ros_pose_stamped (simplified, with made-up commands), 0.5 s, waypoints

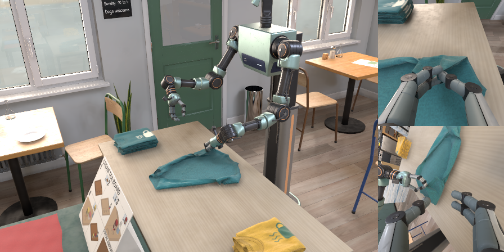R 558 -100 196, 1 73 -69, 47 -61 -64, 40, tips 0 -29 146, 12 28 147, -12 28 147. L 484 125 77, 8 -71 -70, -100 -3 -9, 0, tips 0 4 142, 12 -5 144, -12 -6 145. Base. Camera 1286 1631 1035, -37 -82 -43, -90 43 -4
right_pose: {position: {x: 0.5582, y: -0.0998, z: 0.1963}, orientation: {x: -0.892, y: -0.222, z: -0.102, w: 0.381}}
right_gripper: {position: 0.0402}
right_thumb: {thumb_x: 0.0000, thumb_y: -0.0292, thumb_z: 0.1458}
right_index: {index_x: 0.0115, index_y: 0.0281, index_z: 0.1469}
right_middle: {middle_x: -0.0115, middle_y: 0.0281, middle_z: 0.1469}
left_pose: {position: {x: 0.4839, y: 0.1251, z: 0.0770}, orientation: {x: 0.648, y: -0.655, z: 0.305, w: 0.241}}
left_gripper: {position: 0.0000}
left_thumb: {thumb_x: 0.0000, thumb_y: 0.0038, thumb_z: 0.1424}
left_index: {index_x: 0.0115, index_y: -0.0049, index_z: 0.1441}
left_middle: {middle_x: -0.0115, middle_y: -0.0063, middle_z: 0.1448}
base: {forward: 0.0000, left: 0.0000, turn_left: 0.000}

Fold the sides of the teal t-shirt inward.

right_pose: {position: {x: 0.5582, y: -0.0996, z: 0.1963}, orientation: {x: -0.892, y: -0.222, z: -0.102, w: 0.382}}
right_gripper: {position: 0.0403}
right_thumb: {thumb_x: 0.0000, thumb_y: -0.0293, thumb_z: 0.1458}
right_index: {index_x: 0.0115, index_y: 0.0282, index_z: 0.1468}
right_middle: {middle_x: -0.0115, middle_y: 0.0282, middle_z: 0.1469}
left_pose: {position: {x: 0.4859, y: 0.1710, z: 0.0703}, orientation: {x: 0.648, y: -0.657, z: 0.290, w: 0.253}}
left_thumb: {thumb_x: 0.0000, thumb_y: -0.0122, thumb_z: 0.1325}
left_index: {index_x: 0.0115, index_y: 0.0069, index_z: 0.1382}
left_middle: {middle_x: -0.0115, middle_y: 0.0081, middle_z: 0.1378}
base: {forward: 0.0002, left: 0.0001, turn_left: 0.000}
